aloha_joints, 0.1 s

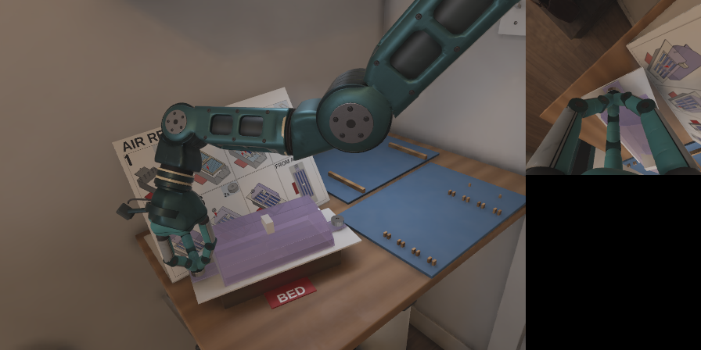R joints -48 33 58 36 -82 105, 365 399 85, 0 -6 -100, 52 -86 5, 0, tips 0 -6 151, 5 3 152, -5 3 152. Torso joints 803. Base. Camera -157 422 525, 83 -27 -49, -37 -92 -12
[-0.829, 0.574, 1.012, 0.635, -1.435, 1.831, 0.00, 0.000, -0.006, 0.151, 0.005, 0.003, 0.152, -0.005, 0.003, 0.152, 0.803, 0.000, 0.000, 0.000]

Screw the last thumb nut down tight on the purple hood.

[-0.838, 0.548, 1.025, 0.605, -1.339, 1.939, 0.28, 0.000, 0.020, 0.133, -0.028, -0.016, 0.122, 0.028, -0.016, 0.121, 0.803, 0.000, 0.000, 0.000]
